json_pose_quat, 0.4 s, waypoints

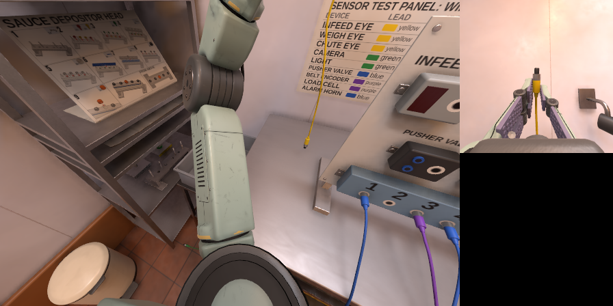R 703 -119 1623, 88 -22 43, -24 -97 0, 13. Base. Head 10 45. Camera 236 14 1314, 70 12 -71, 17 -99 0
{"arm": {"position": [0.703, -0.119, 1.623], "rotation": [0.102, 0.532, -0.066, 0.838], "gripper": 0.013}, "base": [0.000, 0.000, 0.000], "head": [0.173, 0.785]}

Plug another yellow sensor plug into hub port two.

{"arm": {"position": [0.703, -0.119, 1.624], "rotation": [0.100, 0.536, -0.067, 0.836], "gripper": 0.000}, "head": [0.172, 0.784]}
